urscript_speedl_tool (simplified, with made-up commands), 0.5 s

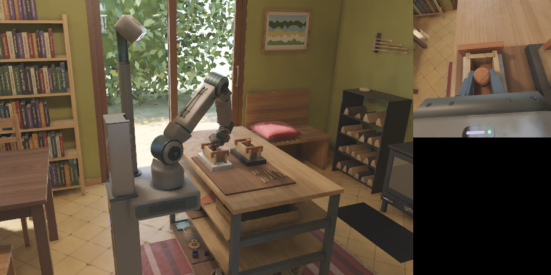R 59 738 2012, -25 73 64, 93 0 37, 30. Base. Camera 863, 0 32 95, 100 -1 0

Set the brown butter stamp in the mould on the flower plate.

speedl(in_tool([-0.001, 0.000, -0.001, 0.00, 0.00, 0.00]), a=5)
rq_move(150)
set_base([0.000, 0.000, 0.000])
